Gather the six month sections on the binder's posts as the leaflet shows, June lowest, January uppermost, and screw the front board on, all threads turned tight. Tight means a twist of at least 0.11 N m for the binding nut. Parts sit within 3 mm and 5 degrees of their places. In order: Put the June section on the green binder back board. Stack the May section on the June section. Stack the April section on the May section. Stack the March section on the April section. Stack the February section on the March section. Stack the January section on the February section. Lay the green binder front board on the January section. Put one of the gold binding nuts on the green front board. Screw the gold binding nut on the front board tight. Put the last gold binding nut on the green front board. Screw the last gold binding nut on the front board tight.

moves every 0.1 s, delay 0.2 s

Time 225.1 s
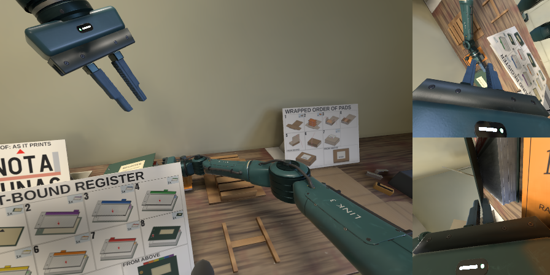C532 R442605345402519491519598503016e553567308 L467521316533593518446534423024e392498268

R500500500500500500500
hold
hold
hold
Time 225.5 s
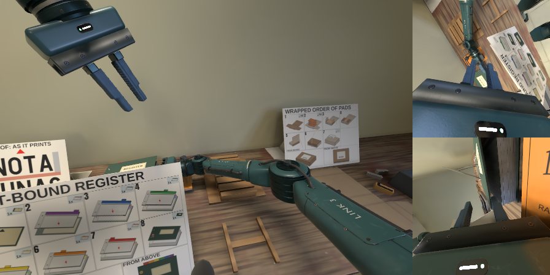C532 R442605345402519491519598503052e553567308 L467521316533593518446534423024e392498268

hold
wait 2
R504500501
R509500501
R516499502
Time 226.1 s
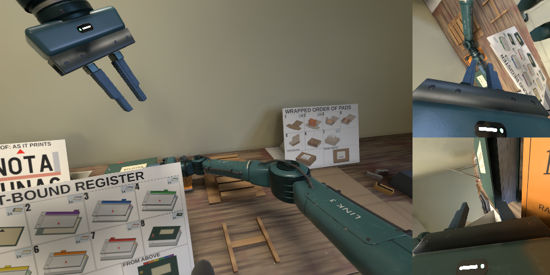C532 R442605345402519491518598503060e553567308 L467521316533593518446534423024e392498268

R522498502500501500500
R525492501500504500500e530491503
R526486500499507500476
R529484498499511500500
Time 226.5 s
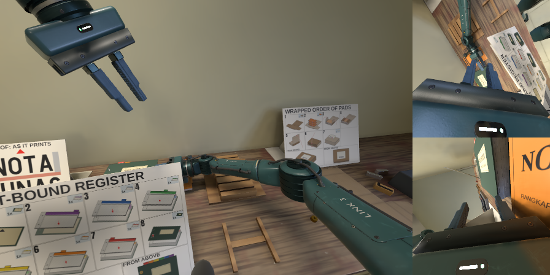C532 R450605345402519493519598503060e559567309 L467521316533593517446534423024e392498268

R531486498498513500500
R533489497498515499500
R534492497498517499500
R536494496497517498500
